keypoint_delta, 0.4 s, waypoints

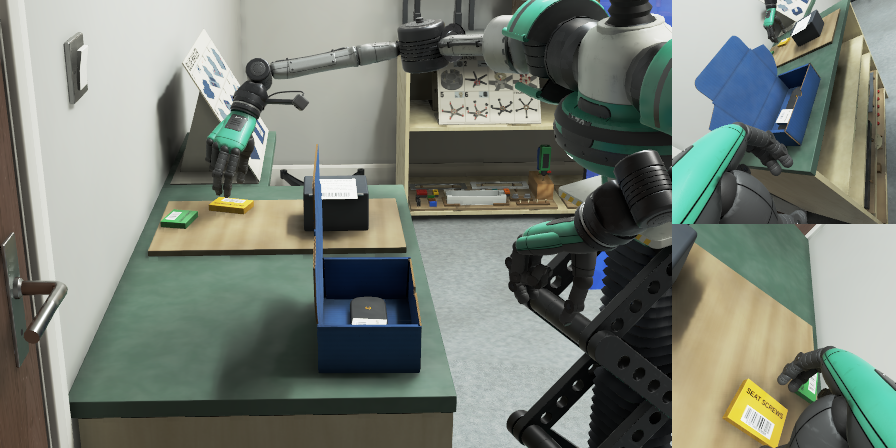R -208 619 1904, -17 98 5, -33 0 -94, 64, tips 15 7 124, 24 86 126, 6 87 126, -10 40 66, -21 39 59. L 249 513 1110, -9 99 10, 61 14 -78, 44, tips 14 -17 124, 24 -77 125, 6 -76 125, -10 -40 66, -22 -39 60. Base. Camera 682, 0 35 94, 100 1 0

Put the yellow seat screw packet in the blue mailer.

R496536498512501501511502492t500499500i500501500m500500500r500500500l500500499 L500500500498499503504501496t500499500i500500500r500500499l500500500 B500500500
